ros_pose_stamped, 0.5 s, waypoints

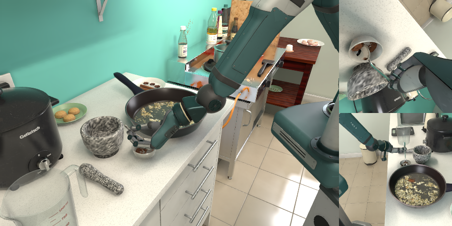R 163 616 114, 61 78 -13, -66 40 -64, 0, tips 15 42 125, 24 54 125, 6 54 125. Camera -420 647 530, 83 -19 -53, -23 -97 0
pose: {position: {x: 0.1627, y: 0.6163, z: 0.1142}, orientation: {x: -0.542, y: 0.523, z: 0.068, w: 0.654}}
gripper: {position: 0.0000}
thumb: {thumb_x: 0.0151, thumb_y: 0.0417, thumb_z: 0.1246}
index: {index_x: 0.0238, index_y: 0.0541, index_z: 0.1250}
middle: {middle_x: 0.0061, middle_y: 0.0540, middle_z: 0.1254}

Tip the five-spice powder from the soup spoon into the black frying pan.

pose: {position: {x: 0.1321, y: 0.6225, z: 0.0919}, orientation: {x: -0.658, y: 0.379, z: 0.024, w: 0.650}}
thumb: {thumb_x: 0.0173, thumb_y: 0.0627, thumb_z: 0.1161}
index: {index_x: 0.0206, index_y: 0.0419, index_z: 0.1192}
middle: {middle_x: 0.0052, middle_y: 0.0454, middle_z: 0.1208}
